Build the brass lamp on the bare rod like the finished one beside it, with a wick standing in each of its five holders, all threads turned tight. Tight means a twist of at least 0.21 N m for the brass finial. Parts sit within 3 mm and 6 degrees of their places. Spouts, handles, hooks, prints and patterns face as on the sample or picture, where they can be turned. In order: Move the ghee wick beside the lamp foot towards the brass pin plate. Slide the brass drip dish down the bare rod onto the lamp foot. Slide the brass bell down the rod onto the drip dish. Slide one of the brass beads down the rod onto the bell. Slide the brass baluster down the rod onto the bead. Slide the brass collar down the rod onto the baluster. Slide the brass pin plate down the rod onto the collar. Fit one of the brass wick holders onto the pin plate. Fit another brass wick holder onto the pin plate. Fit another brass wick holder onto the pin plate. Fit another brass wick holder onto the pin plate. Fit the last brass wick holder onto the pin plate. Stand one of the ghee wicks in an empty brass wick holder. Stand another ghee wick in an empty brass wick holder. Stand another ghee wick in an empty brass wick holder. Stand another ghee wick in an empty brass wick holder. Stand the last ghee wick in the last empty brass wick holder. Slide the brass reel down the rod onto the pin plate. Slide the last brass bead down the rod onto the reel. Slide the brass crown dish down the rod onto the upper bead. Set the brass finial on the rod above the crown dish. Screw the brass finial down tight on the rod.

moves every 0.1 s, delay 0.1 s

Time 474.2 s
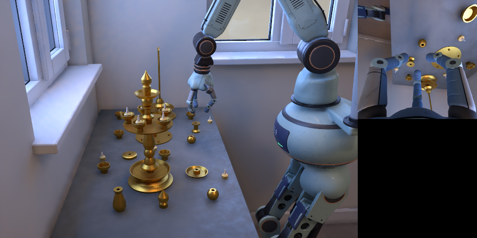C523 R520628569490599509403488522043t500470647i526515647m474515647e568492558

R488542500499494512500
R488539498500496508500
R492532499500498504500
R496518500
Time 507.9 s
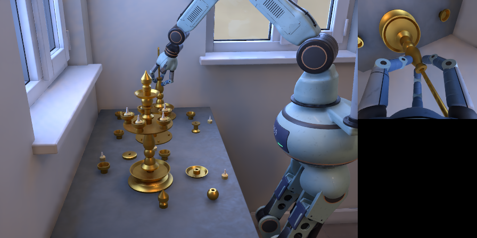C523 R481620638465588531434453559033t500475645i521512645m479513645e558507584

Ri504502501m496502501
hold
R500499500
R500497500
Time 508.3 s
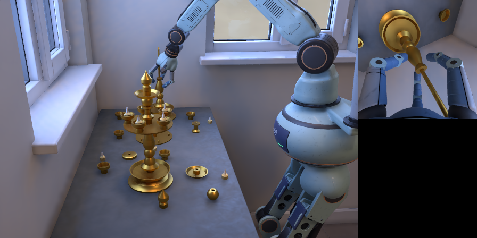C523 R481619638465588531434453558045t500469646i527515646m474515646e558507584

R501495499
R502494499
R502493498
R501494499
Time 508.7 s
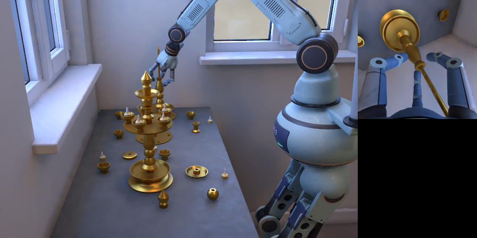C523 R481617637465588531434453558045t500469646i527515646m474515647e559506583

hold
R500499500
hold
hold
R501494498500499500500
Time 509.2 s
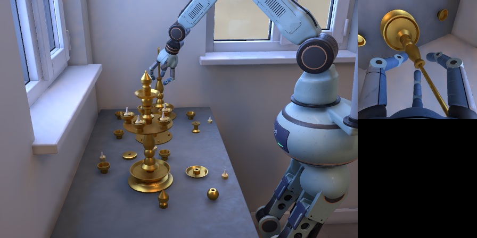C523 R481616637465588531434453558045t500469646i527515646m474515647e559505583

R504485494500497499500t500499500i501501500m498501500
R508479484500494496500t500488500i511506500m489506500
R511478472501492494500
R510481460501490493500
